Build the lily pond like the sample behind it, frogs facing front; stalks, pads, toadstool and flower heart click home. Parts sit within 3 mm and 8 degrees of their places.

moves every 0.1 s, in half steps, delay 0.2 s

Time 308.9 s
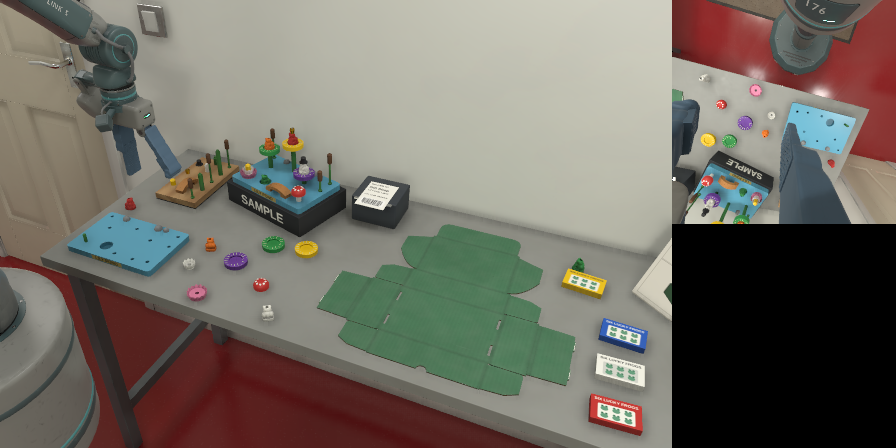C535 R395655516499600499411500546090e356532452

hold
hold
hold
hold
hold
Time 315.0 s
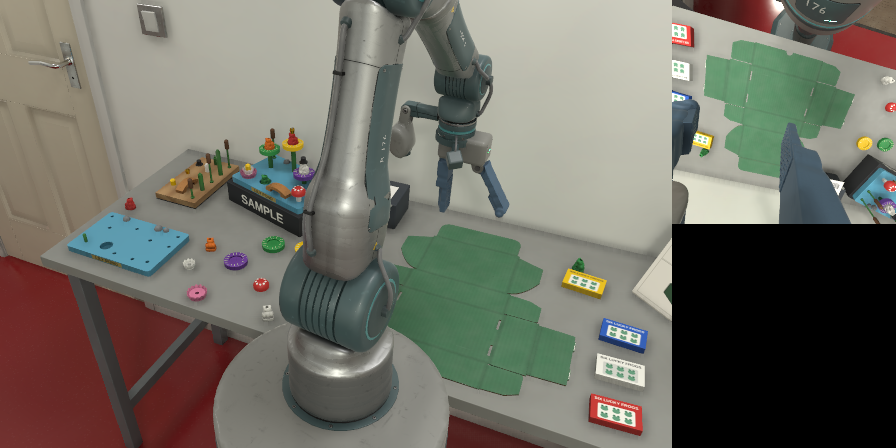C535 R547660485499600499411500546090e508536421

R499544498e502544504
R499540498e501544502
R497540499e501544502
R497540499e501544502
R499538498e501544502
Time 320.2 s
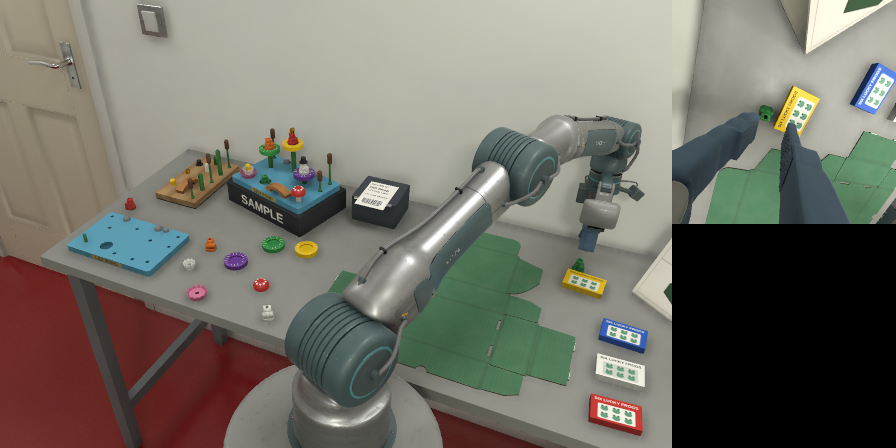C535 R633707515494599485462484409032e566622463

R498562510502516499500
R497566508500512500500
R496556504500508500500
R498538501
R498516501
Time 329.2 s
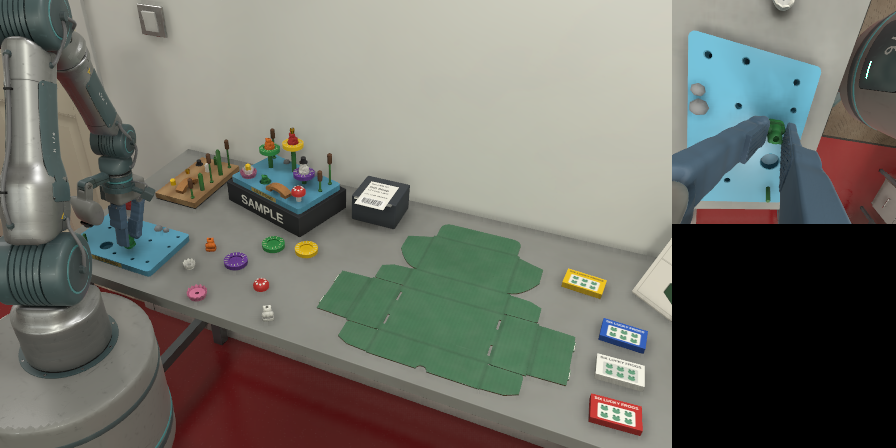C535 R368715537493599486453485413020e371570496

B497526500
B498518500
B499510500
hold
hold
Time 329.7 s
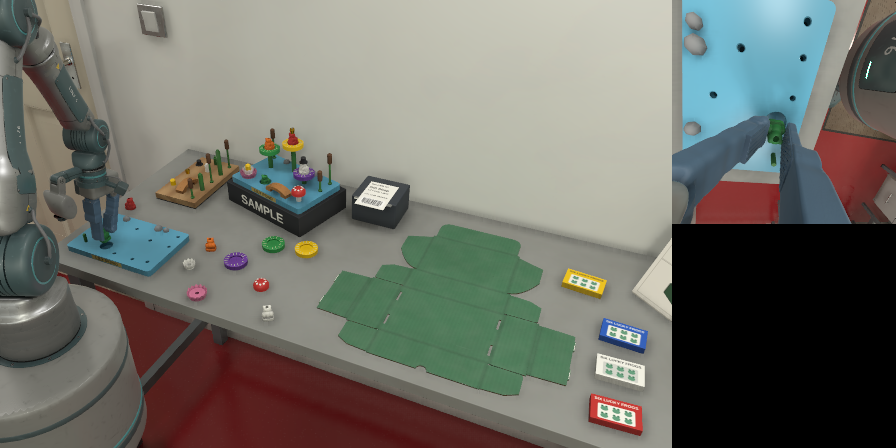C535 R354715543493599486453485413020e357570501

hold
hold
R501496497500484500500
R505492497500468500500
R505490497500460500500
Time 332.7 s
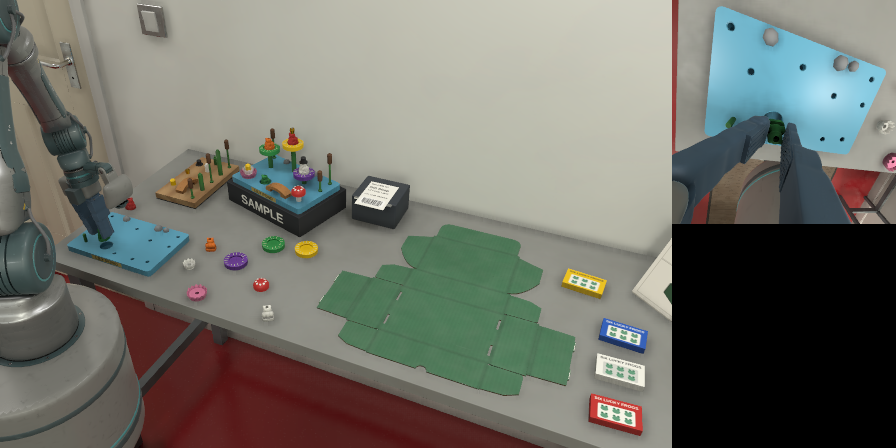C535 R359714543516598492588482455020e351569499

R501512497
R501524497
R501526497
R502516499500498500500
R501512497
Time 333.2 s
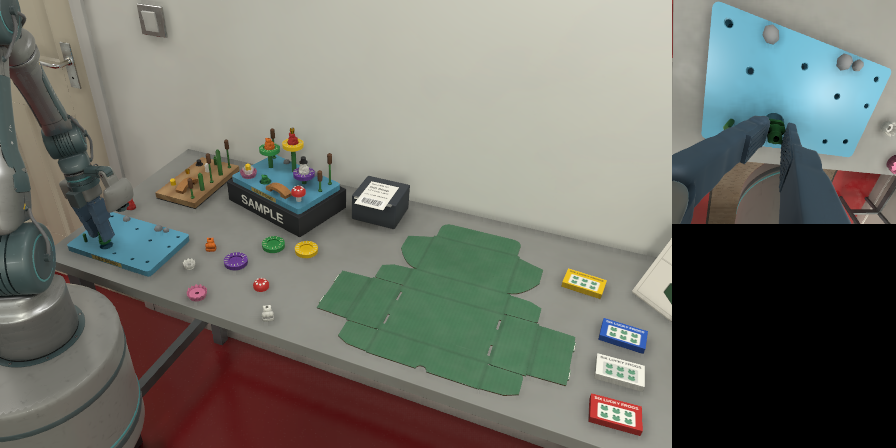C535 R359717543516598492588482455020e351570501

R501512497
hold
R501502497
R501498497
hold
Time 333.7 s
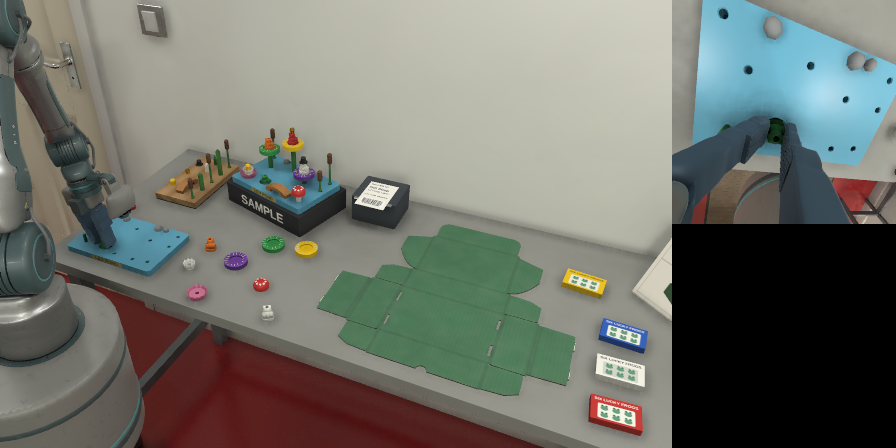C535 R359721543516598492588482456020e351572505

hold
R501500497
R501504497
hold
R501500497500500500510
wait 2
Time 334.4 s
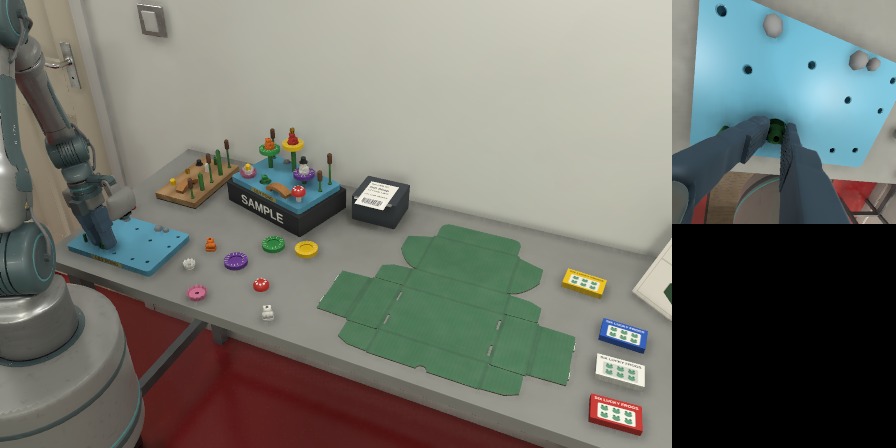C535 R359722543516598492588482456020e351572506

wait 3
R503494496
R503480496
R503464496
R507454496500504500500
R515454495501508502500
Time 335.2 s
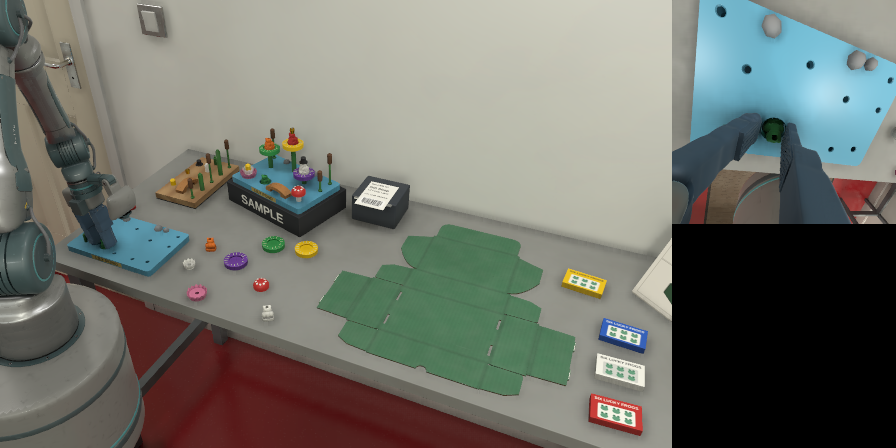C535 R359720543516598492588482456030e351572504

R534466492501516502500
R556480486501524502524
R572492482500532500500
R580496477501538502500
R582498473501540502500
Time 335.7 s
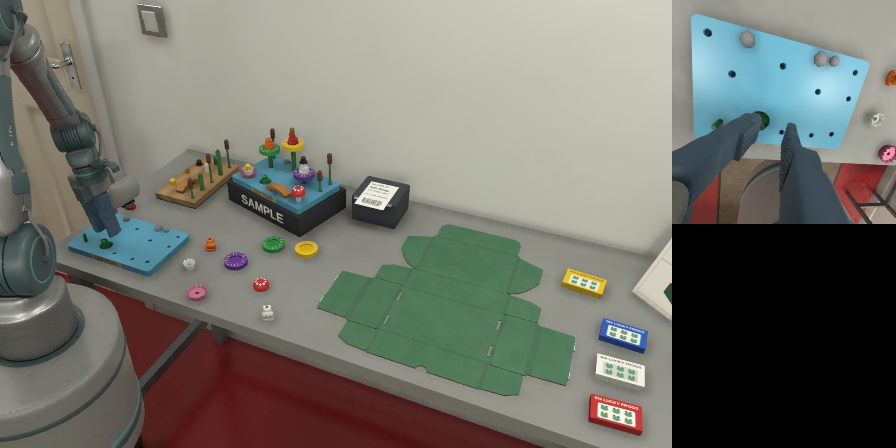C535 R365711542514599491583483447032e355567496

R579498470501540502500
R575498465501540499500
R571498462501540499500
R568498457501538498500
R564498454500538500500
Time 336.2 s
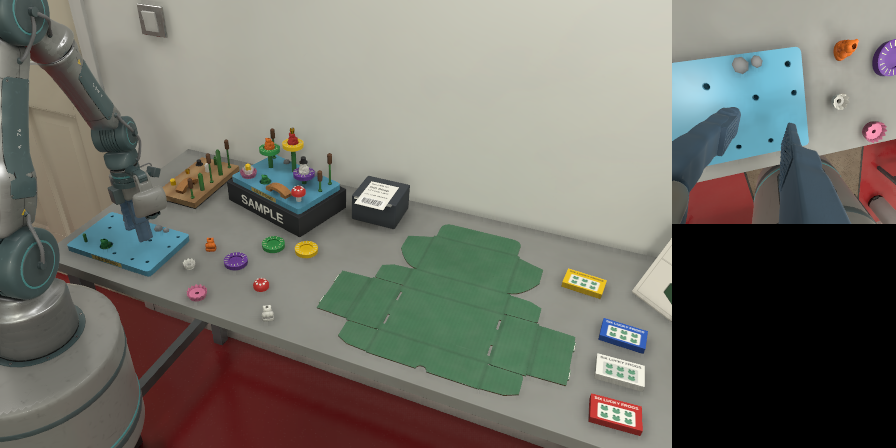C535 R385711535508599488560486421054e365567493

R558498446500540500500
R553500441503540499500
R549500435503540499500
R546498433501538498500
R544498428500540500500
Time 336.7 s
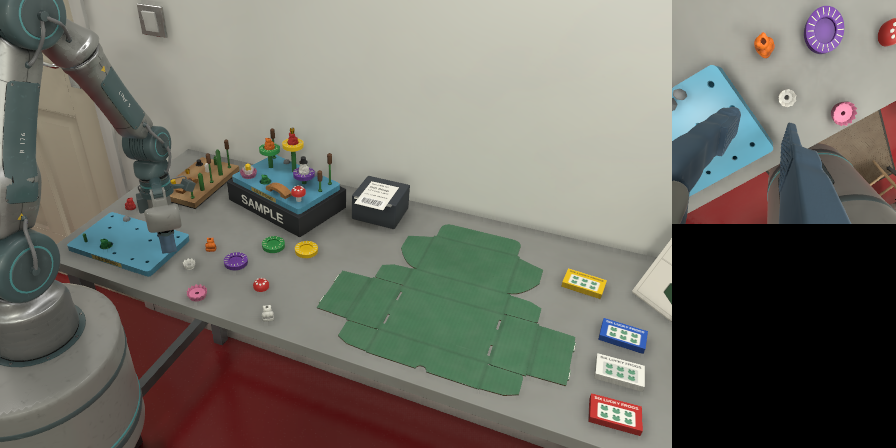C535 R401711523503599488530487405054e373566488

R539498423500540500500
R535498425502538498500
R529498428502534498500
R521498443500526498500
R514498460498518498500
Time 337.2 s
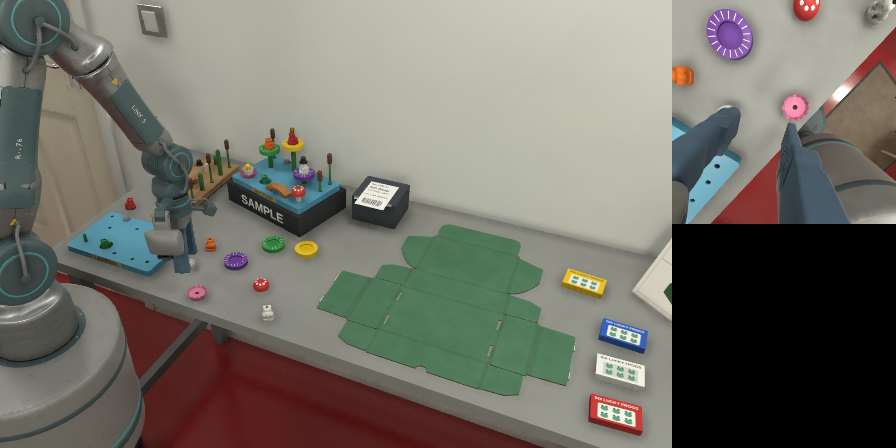C535 R412712505498599489495489401054e379565479

R507498481
hold
R500498498500500500500
hold
hold
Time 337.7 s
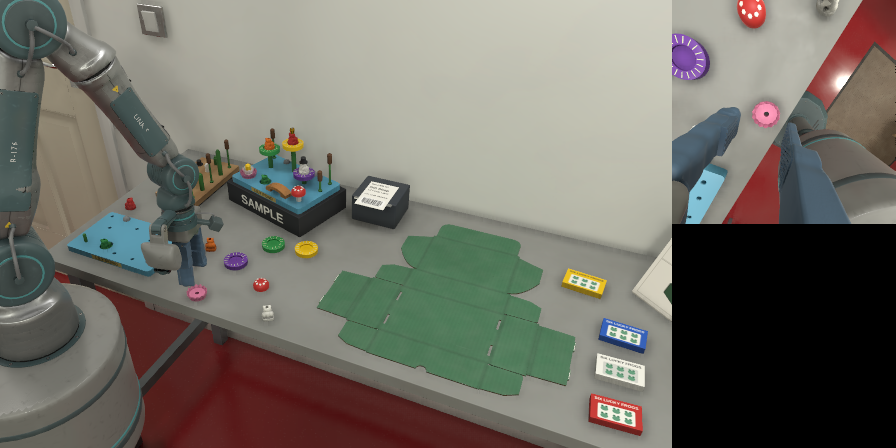C535 R415712496498599490481489402054e380564475

hold
hold
R496498501
R494498501
hold
hold
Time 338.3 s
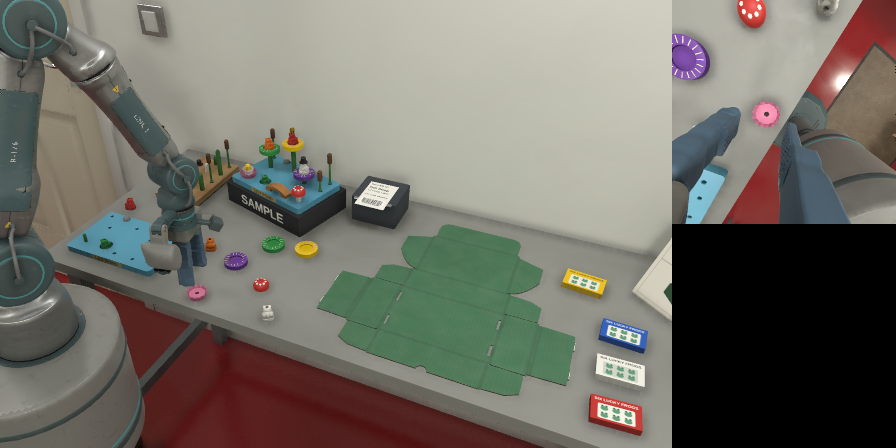C535 R415712497497599490481489402054e380564475

hold
R502516498
R504536497
R506554499
R504556499
R502546500
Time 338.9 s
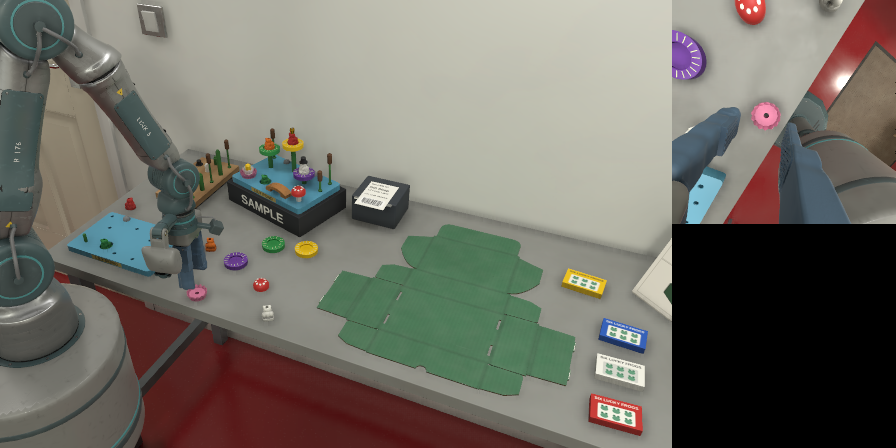C535 R415715496497599490481489402054e384566477

R498532498
R498514500
R498504502
hold
hold
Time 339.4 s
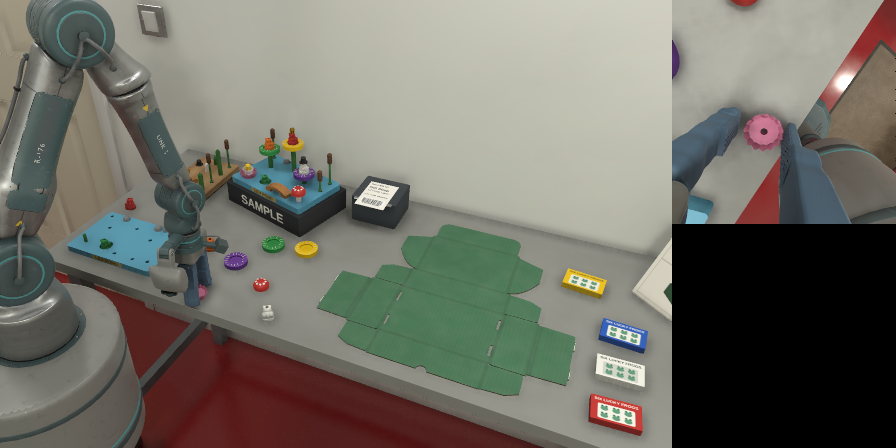C535 R416726497497599490481490402054e393571484

R498498500500500500460
R498498500500500500460
R498498500498500500460
R498498498498500500460
R498496498500500500490
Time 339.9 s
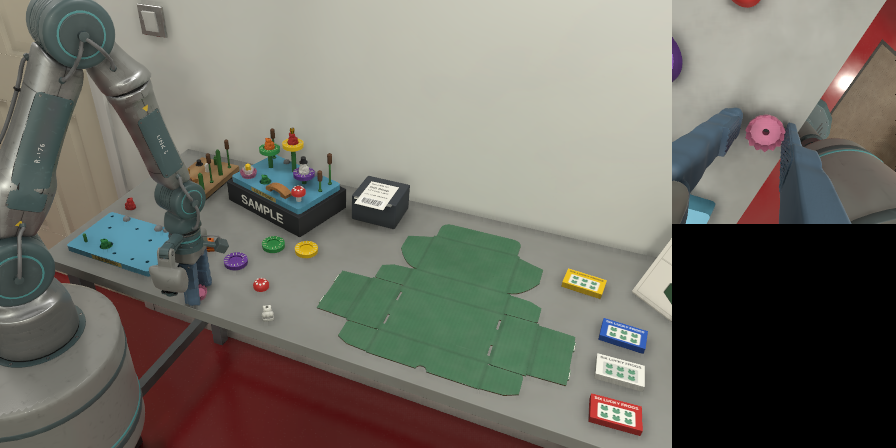C535 R416726497497599490481490402042e393571484

R498486498500500500490
R498472498500500500490
R498458500
R498454498
R498468498
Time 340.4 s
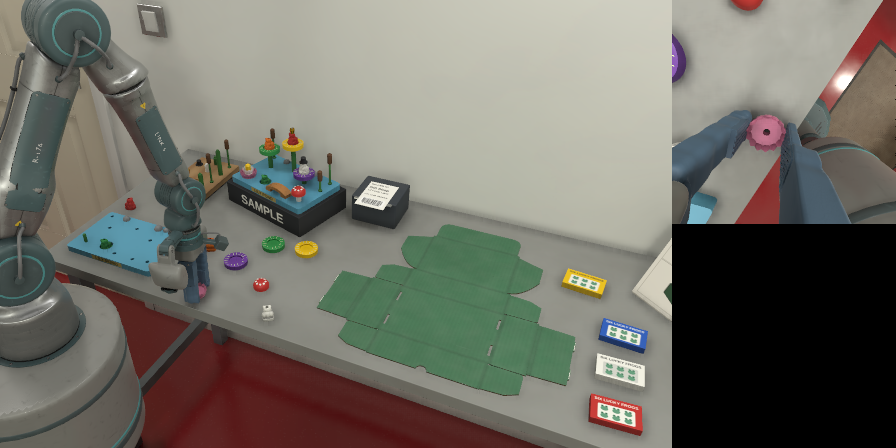C535 R416723497497599490481489402041e391570483

hold
R500498500
hold
R496496501
R486496513
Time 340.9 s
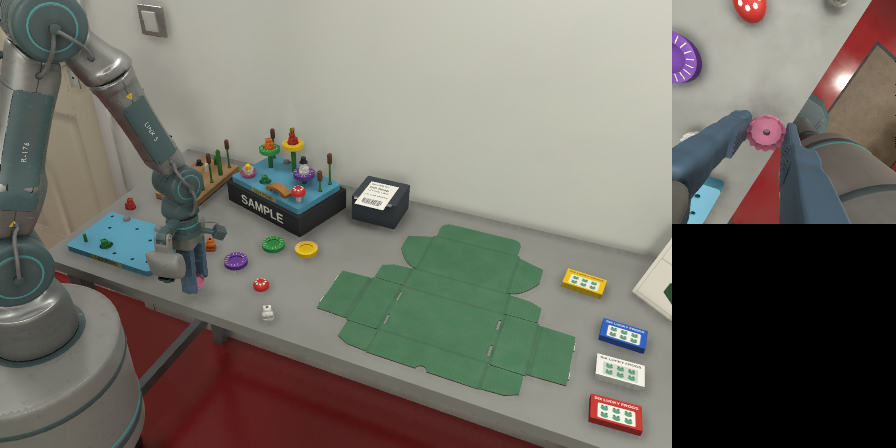C535 R416717497497599490481489402041e386567479

R476494531500502498500
R461492552500506500500
R449488569502508500500
R434486582502508502500
R424484589502508501500
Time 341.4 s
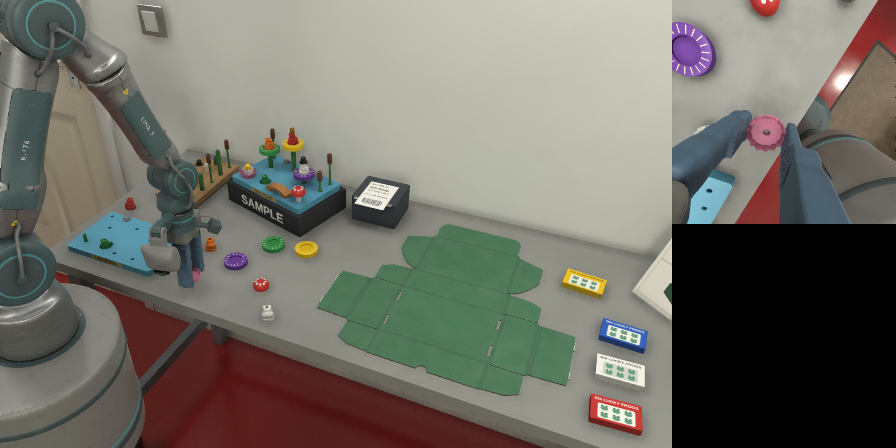C535 R412716503498599489479489403041e383566481

R415484589502510501500
R408484584502510501500
R403484575503510503500
R397484568503510503500
R393484559503510503500
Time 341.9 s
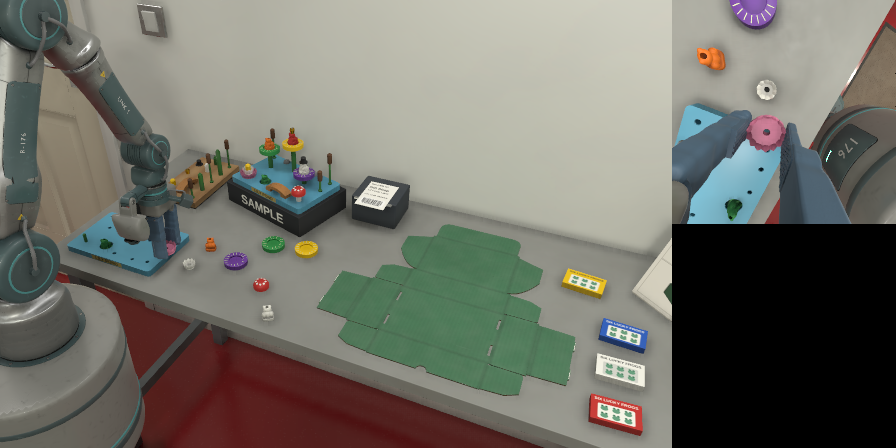C535 R394713524498599489471489405041e372566489

R388484550503510501500
R384484539501510504500
R382484532501510504500
R383484525501510504500
R387486519501510502500
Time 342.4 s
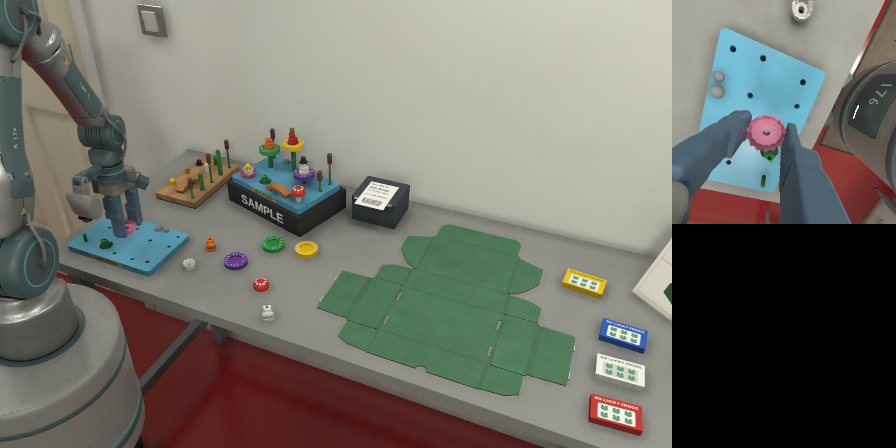C535 R367710539498600490463490408041e360566492

R408496514
R433508509502504504500
R464520504
R485524501
R496516497
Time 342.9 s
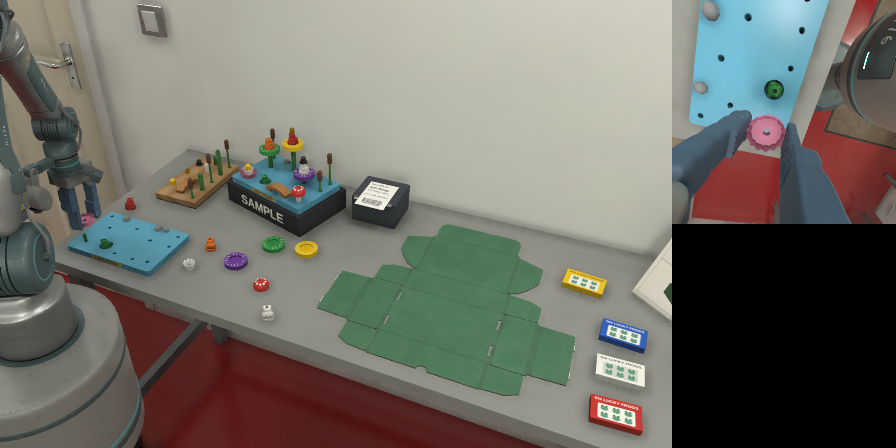C535 R342709544497600491457491410041e350567494

R499504498500502500500
hold
hold
hold
hold
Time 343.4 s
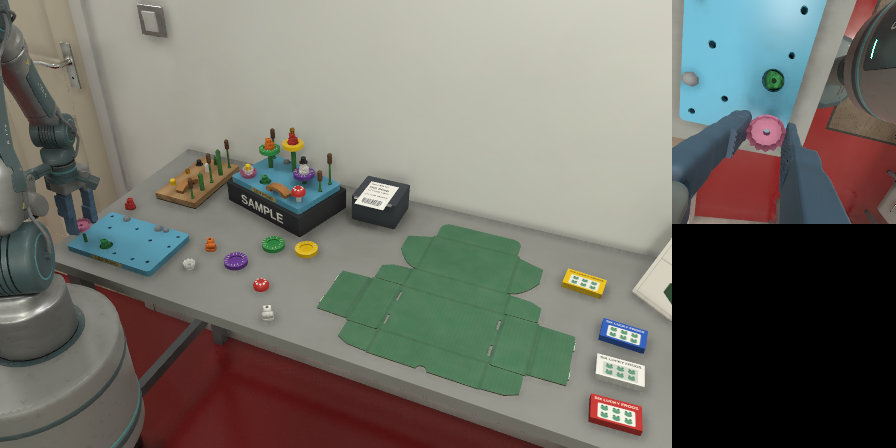C535 R340712544496600491456491411041e349568497

R503498496
hold
R503498496
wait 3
R501508497
R500518496
R501522497
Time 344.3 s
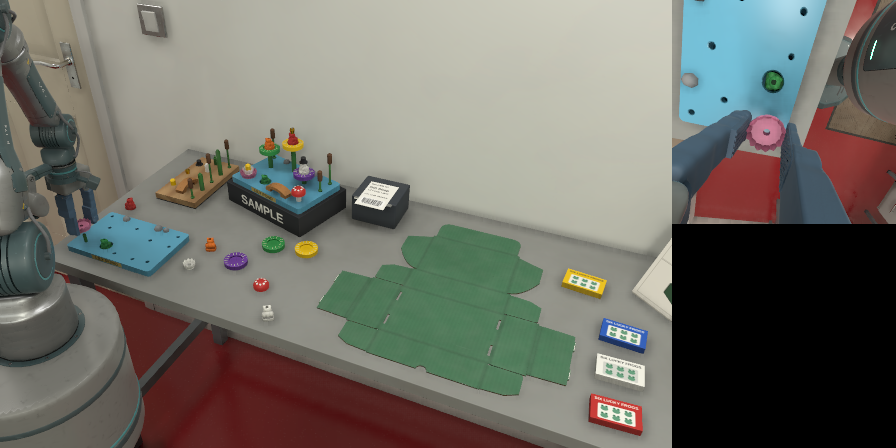C535 R340712544496600491456490411041e349568497

R499516498
R501512497
R501510497
R501506497
hold
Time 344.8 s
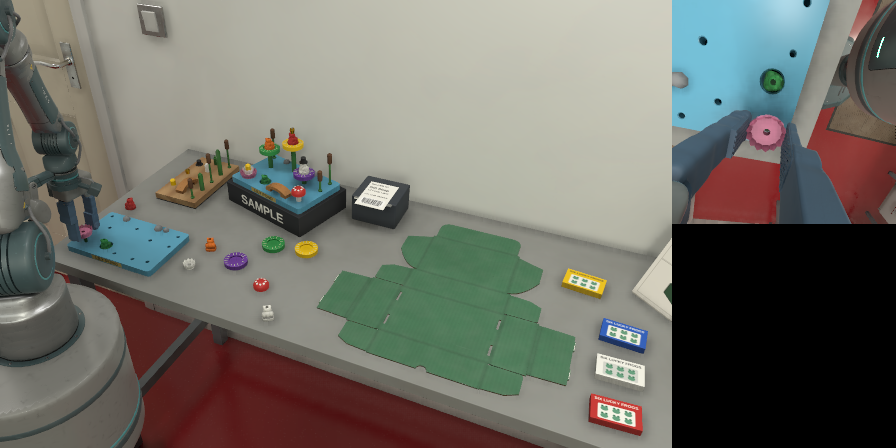C535 R340717544496600491456490411041e348570501

hold
R501506497
R501516497
R501520497
R500514500500500500511
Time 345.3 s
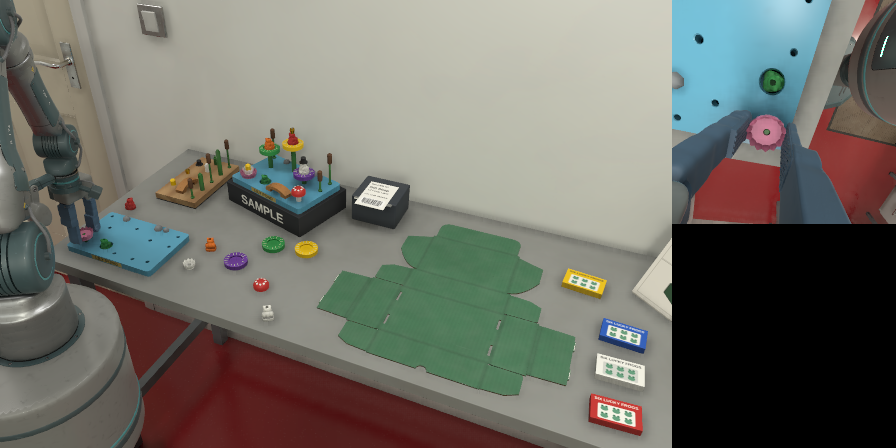C535 R340719544496600491456490411041e348571503

R501506497
hold
hold
hold
hold
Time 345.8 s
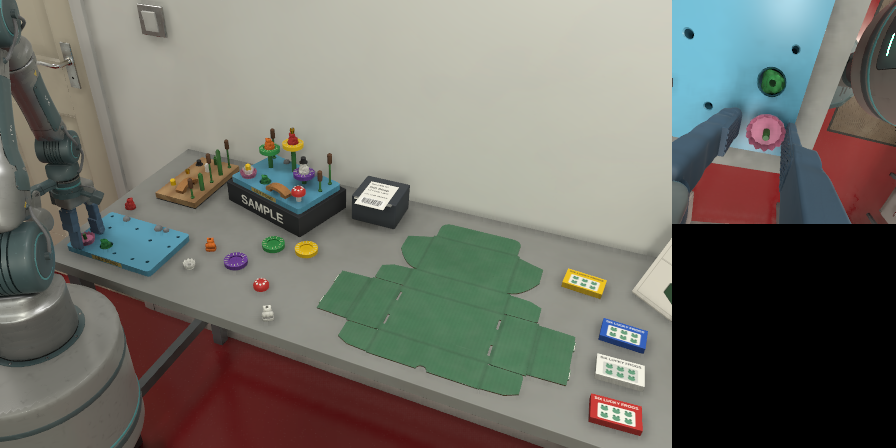C535 R340722544496600491456490411052e348573506

R498494496
R498480496
R501464497
R507458501500502500500
R515460513500508500500
R530468534502520499500
R545474553502530499472
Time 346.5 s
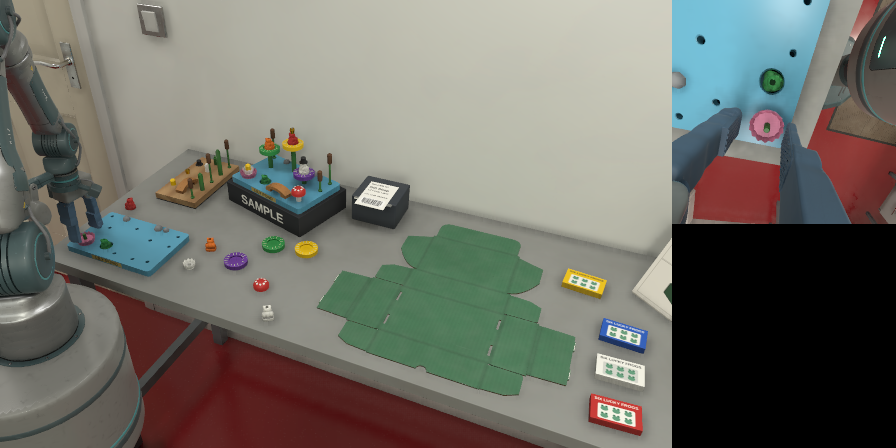C535 R340716544496600491456490411052e348570501

R559478563502536499500
R564478568502538499500
R563478570503538498500
R563478570503540497500
R563478570503540497500
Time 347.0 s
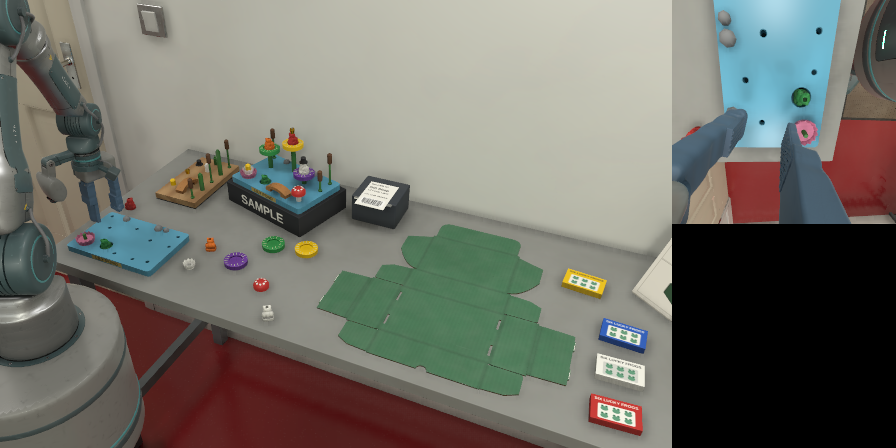C535 R352710557494600493435491425036e355570502

R564478569503538497500
R563478570502538497500
R562478569502538497500
R564476570502540497500
R564478570502540496500
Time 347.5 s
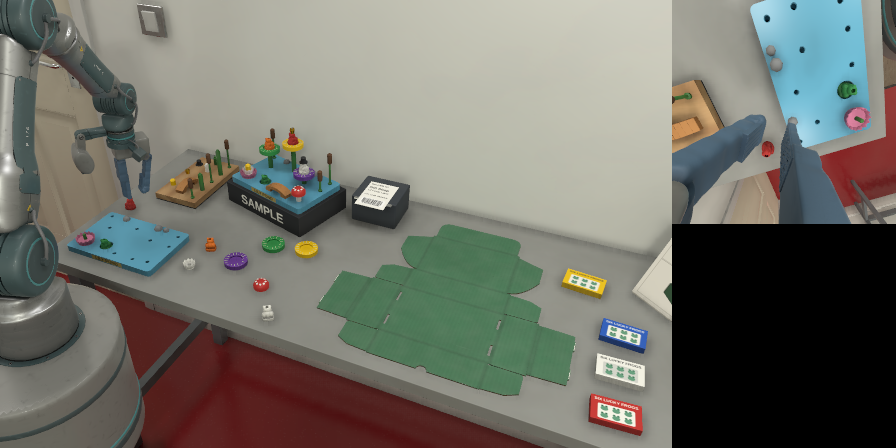C535 R369705578495600496411494455024e363576511

R563478571503538497500
R563478569503538497500
R562476570503538497500
R564478569501540496500
R562478570500538498500
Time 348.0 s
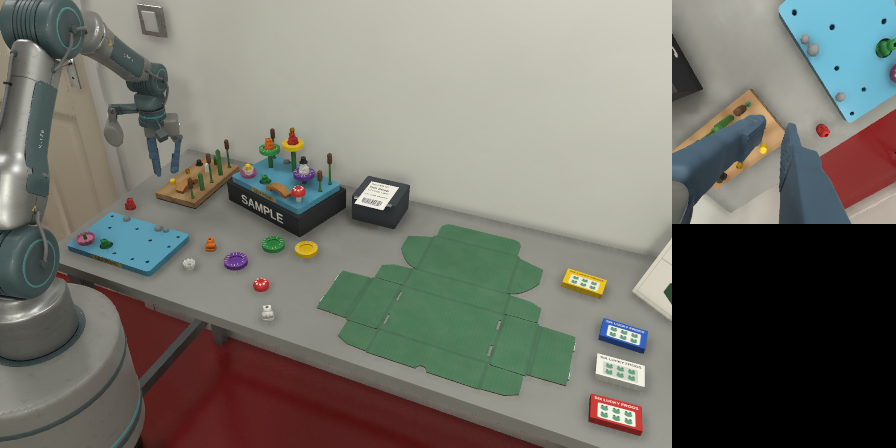C535 R384700594496600499401496484024e368582518

R563480569502538498500
R562480569502538498500
R562482567502538496500
R559484564501536496500
R552484555501532498500
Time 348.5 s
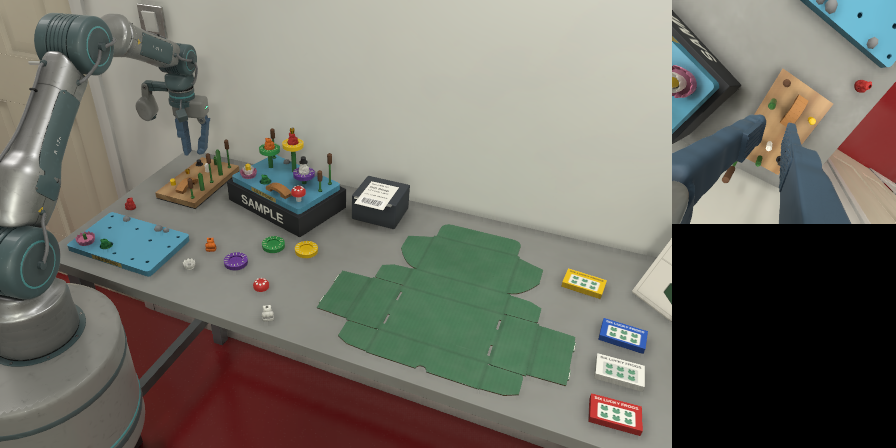C535 R400695613498600499402498519024e376593528

R539488542501524497500
R526490528501518497500
R512494512
R504496503
hold
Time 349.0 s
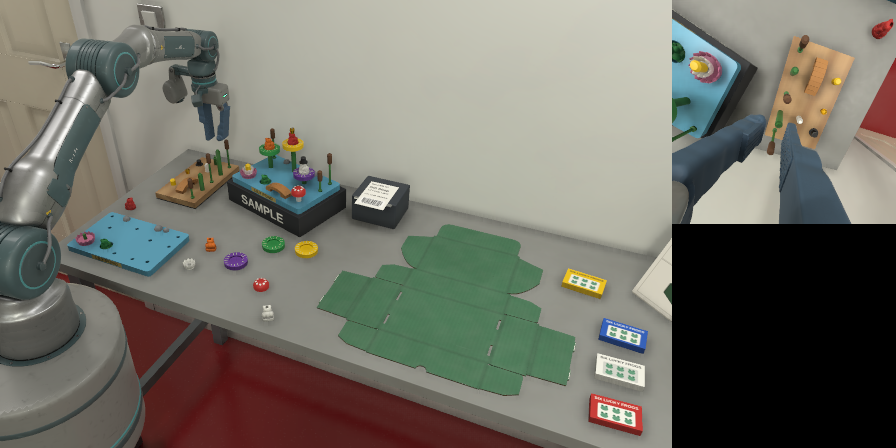C535 R411693626500600499410500543024e382608537

hold
hold
R499518498
R497542499
R498564501
R498568501
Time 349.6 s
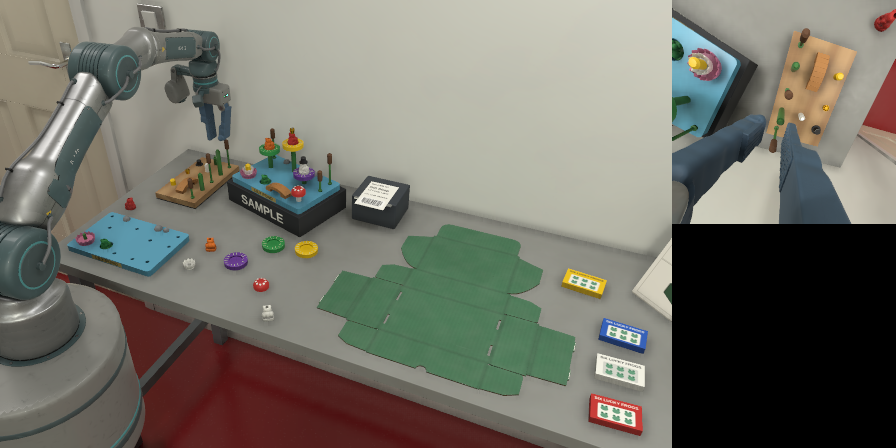C535 R412695627500600500410501544024e382609538

R499556498
R500538496
R502516495
R505504496
hold
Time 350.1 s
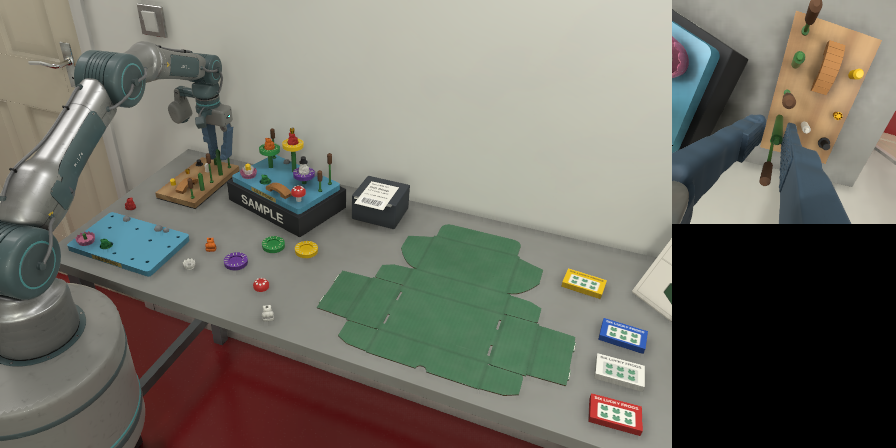C535 R412709627500600500410501544024e383614541

R501496497
R499496498501500502476
hold
hold
hold
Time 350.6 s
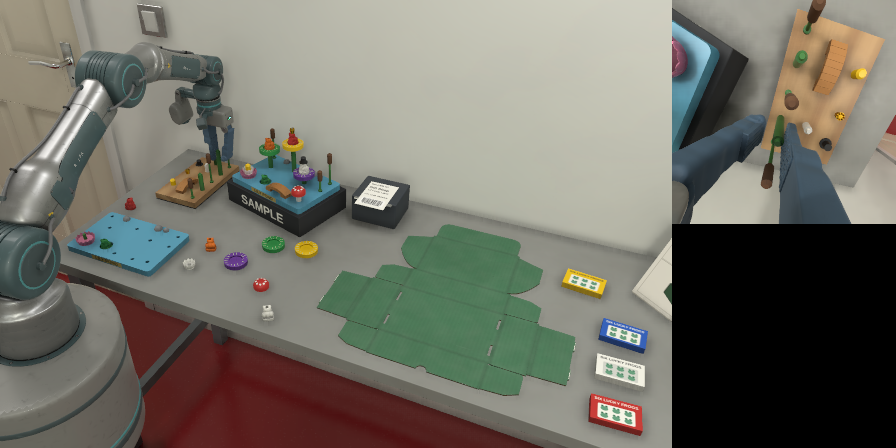C535 R412709627500600500410500544024e383614541

hold
hold
R501494497
R501484497
R501470497
R498454496
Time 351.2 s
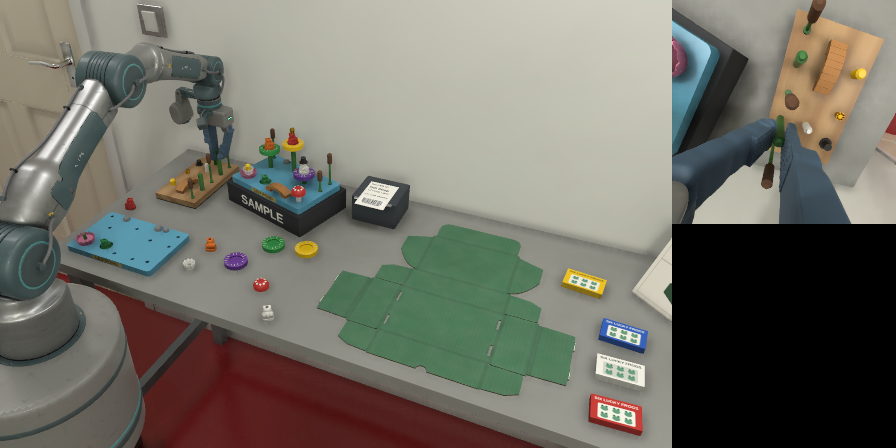C535 R412709627500600500410500544011e383614541

R498450496
R498464496
hold
hold
hold
